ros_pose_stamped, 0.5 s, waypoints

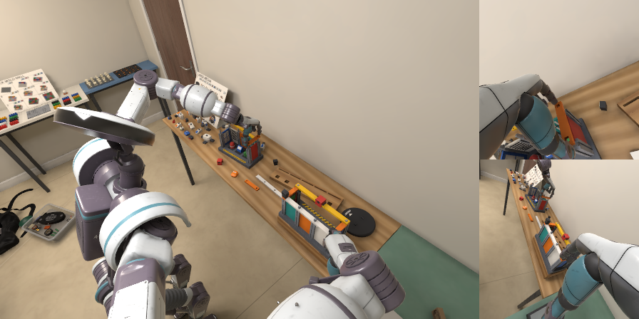R 431 -568 344, 0 0 -100, 71 70 0, 119, tips 21 -14 152, 30 130 154, 6 130 154. L 765 194 188, 2 1 -100, -99 -16 -2, 65, tips 21 1 153, 22 -115 155, 9 -55 79. Camera 105 -689 1065, 39 62 -68, 78 -61 -11
right_pose: {position: {x: 0.4308, y: -0.5681, z: 0.3439}, orientation: {x: 0.384, y: 0.923, z: -0.001, w: 0.001}}
right_gripper: {position: 0.1190}
right_thumb: {thumb_x: 0.0214, thumb_y: -0.0137, thumb_z: 0.1519}
right_index: {index_x: 0.0299, index_y: 0.1297, index_z: 0.1536}
right_middle: {middle_x: 0.0058, middle_y: 0.1303, middle_z: 0.1545}
left_pose: {position: {x: 0.7652, y: 0.1945, z: 0.1879}, orientation: {x: -0.763, y: 0.647, z: -0.003, w: 0.008}}
left_gripper: {position: 0.0651}
left_thumb: {thumb_x: 0.0213, thumb_y: 0.0006, thumb_z: 0.1532}
left_index: {index_x: 0.0217, index_y: -0.1147, index_z: 0.1545}
left_middle: {middle_x: 0.0088, middle_y: -0.0551, middle_z: 0.0789}

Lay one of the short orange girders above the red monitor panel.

right_pose: {position: {x: 0.4303, y: -0.5681, z: 0.3438}, orientation: {x: 0.384, y: 0.923, z: 0.000, w: 0.001}}
right_thumb: {thumb_x: 0.0212, thumb_y: -0.0135, thumb_z: 0.1519}
right_index: {index_x: 0.0300, index_y: 0.1295, index_z: 0.1536}
right_middle: {middle_x: 0.0057, middle_y: 0.1302, middle_z: 0.1545}
left_pose: {position: {x: 0.7635, y: 0.1963, z: 0.1849}, orientation: {x: -0.763, y: 0.646, z: -0.003, w: 0.009}}
left_gripper: {position: 0.0498}
left_thumb: {thumb_x: 0.0214, thumb_y: -0.0099, thumb_z: 0.1542}
left_index: {index_x: 0.0223, index_y: -0.1050, index_z: 0.1554}
left_middle: {middle_x: 0.0088, middle_y: -0.0551, middle_z: 0.0788}
